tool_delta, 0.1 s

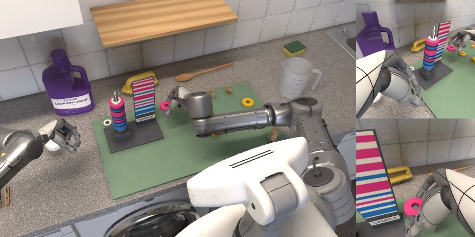R -20 942 837, -57 82 10, 17 0 99, 25, tips 15 21 122, 17 78 123, 7 48 69, -11 46 61. L -292 870 606, 58 82 1, 1 0 -100, 0, tips 18 -43 122, 20 -56 123, 7 -47 73, -10 -44 65. Camera 1054, 2 77 64, 100 -3 0

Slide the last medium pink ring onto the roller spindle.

R532467465501499500485t501508499i501492498m500500499r500500500 L500500500500500500501t500499500i500502499m500500501r500500501
